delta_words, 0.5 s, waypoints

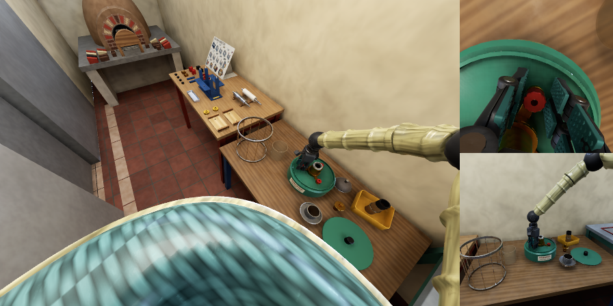R 444 805 519, 0 100 0, 29 0 96, 33. Base. Camera 1621, 0 80 61, 100 0 0

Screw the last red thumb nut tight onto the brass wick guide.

R right 3 near 4 ccw 61 B500500500
